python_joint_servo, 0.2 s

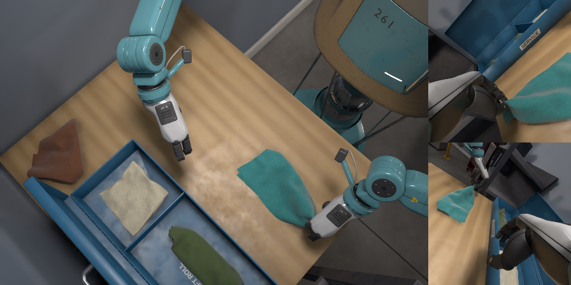R joints 69 43 -67 76 97 -59 -43, 557 -204 1002, 2 5 -100, 42 90 5, 42, tips 15 18 124, 21 76 125, 4 76 125. L joints 66 41 -92 113 25 -73 83, 466 146 919, 1 0 -100, -100 1 -1, 0, tips 16 -37 125, 22 -53 126, 4 -52 125. Torso joints 389. Base. Camera 682 18 1773, -22 -20 -96, -69 72 1
right.servo_j([1.204, 0.753, -1.177, 1.332, 1.698, -1.022, -0.747])
right.gripper.move(0.042)
right.move_thumb(0.015, 0.018, 0.124)
right.move_index(0.021, 0.076, 0.125)
right.move_middle(0.004, 0.076, 0.125)
left.servo_j([1.156, 0.715, -1.601, 1.967, 0.436, -1.269, 1.450])
left.gripper.move(0.000)
left.move_thumb(0.016, -0.037, 0.125)
left.move_index(0.022, -0.053, 0.126)
left.move_middle(0.004, -0.052, 0.125)
torso.move(0.389)
base.move(0.000, 0.000, 0.000)

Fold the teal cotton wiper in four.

right.gripper.move(0.043)
left.servo_j([1.145, 0.731, -1.604, 1.959, 0.426, -1.246, 1.445])
left.move_thumb(0.017, -0.055, 0.118)
left.move_index(0.020, -0.042, 0.121)
left.move_middle(0.004, -0.047, 0.122)
